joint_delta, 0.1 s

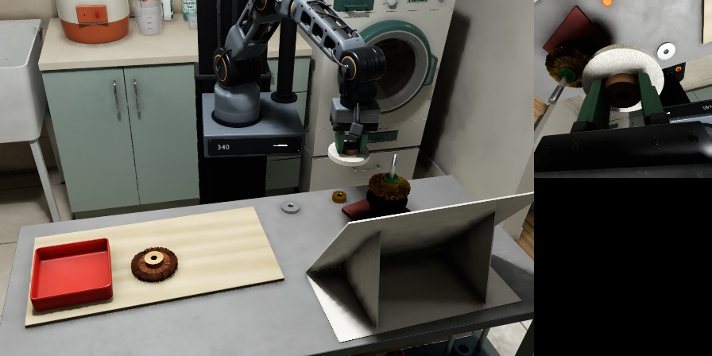R joints -24 31 75 0 74 -152, 537 213 234, -1 0 -100, -7 -100 0, 36. Torso joints 524. Camera 1489 -114 814, -82 12 -57, 12 99 4

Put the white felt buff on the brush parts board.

R547489560496448489464
